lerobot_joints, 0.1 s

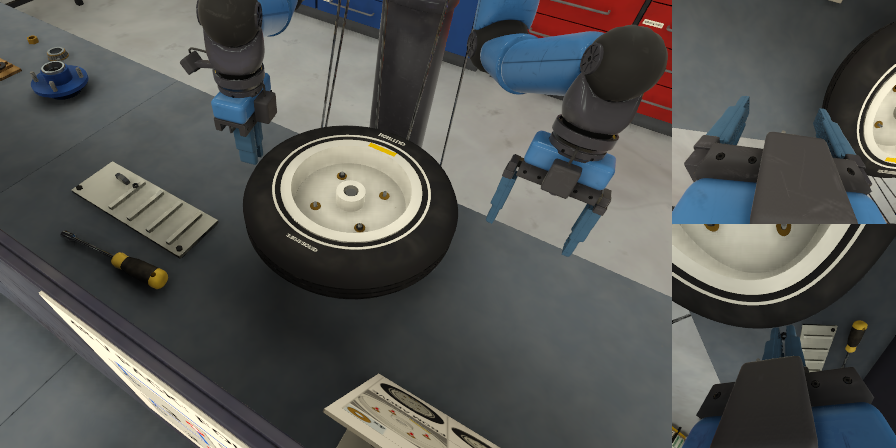R joints -27 18 95 0 -113 -77, 488 -10 161, 1 0 -100, 97 24 1, 9. L joints 36 3 118 9 -109 -32, 415 421 184, 25 0 -97, 0 -100 0, 94. Torso joints 822. Base. Camera 881 382 638, -55 -32 -77, -53 85 3
{"right_j1.pos": -26.8, "right_j2.pos": 18.3, "right_j3.pos": 94.8, "right_j4.pos": -0.2, "right_j5.pos": -112.8, "right_j6.pos": -76.9, "right_grip.pos": 10, "left_j1.pos": 36.1, "left_j2.pos": 3.1, "left_j3.pos": 118.3, "left_j4.pos": 8.8, "left_j5.pos": -109.5, "left_j6.pos": -32.2, "left_grip.pos": 100, "t1.pos": 822.5, "forward.pos": 0.0, "left.pos": 0.0, "turn_left.pos": 0.0}

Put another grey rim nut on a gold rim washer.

{"right_j1.pos": -32.5, "right_j2.pos": 19.0, "right_j3.pos": 93.7, "right_j4.pos": -0.1, "right_j5.pos": -112.3, "right_j6.pos": -94.4, "right_grip.pos": 0, "left_j1.pos": 36.1, "left_j2.pos": 3.1, "left_j3.pos": 118.3, "left_j4.pos": 8.8, "left_j5.pos": -109.5, "left_j6.pos": -32.2, "left_grip.pos": 100, "t1.pos": 822.5, "forward.pos": 0.0, "left.pos": 0.0, "turn_left.pos": 0.0}
